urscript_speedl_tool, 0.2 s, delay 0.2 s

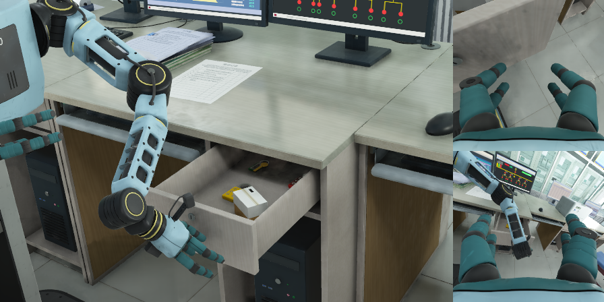R -351 442 969, 72 7 69, 67 -36 -65, 112, tips 19 -66 131, 19 66 131, -19 66 131, -19 -66 131. L -106 799 1086, 60 74 30, 45 0 -89, 68, tips 19 42 131, 19 -42 131, -19 -42 131, -19 43 132. Camera 841, -3 46 89, 100 7 0

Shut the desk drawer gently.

speedl(in_tool([0.000, 0.000, 0.000, 0.00, 0.00, 0.00]), a=5) # right
rq_move(0) # right
set_thumb([0.000, 0.000, 0.000]) # right
set_index([0.000, 0.000, 0.000]) # right
set_middle([0.000, 0.000, 0.000]) # right
set_ring([0.000, 0.000, 0.000]) # right
speedl(in_tool([0.000, -0.002, 0.002, 0.00, 0.00, 0.00]), a=5) # left
rq_move(100) # left
set_thumb([0.000, 0.000, 0.000]) # left
set_index([0.000, 0.000, 0.000]) # left
set_middle([0.000, 0.000, 0.000]) # left
set_ring([0.000, 0.000, 0.000]) # left
